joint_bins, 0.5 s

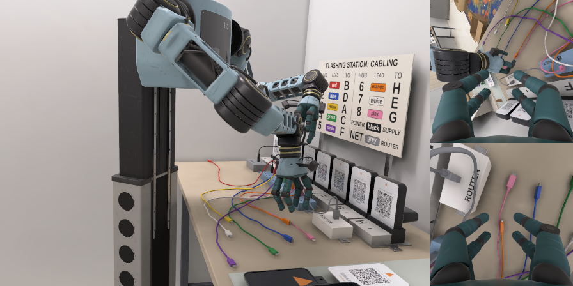R joints 51 4 -97 87 42 -84 -151, 349 47 63, 15 -9 -98, -50 -87 0, 39, tips 19 -27 131, 19 27 131, -19 27 131, -19 -27 131. L joints -16 49 7 127 91 -83 -64, 332 190 245, 0 -71 -71, 1 71 -71, 38, tips 18 27 131, 19 -27 131, -19 -28 131, -19 27 131. Torso joints 841. Base. Camera 538 -928 407, -40 90 -18, 91 41 3

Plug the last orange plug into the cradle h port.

126 124 121 123 117 128 134 37 128 136 128 128 120 128 128 120 128 128 136 128 128 128 128 128 128 128 128 87 128 128 128 128 128 128 128 128 128 128 128 128 128 128 128 128
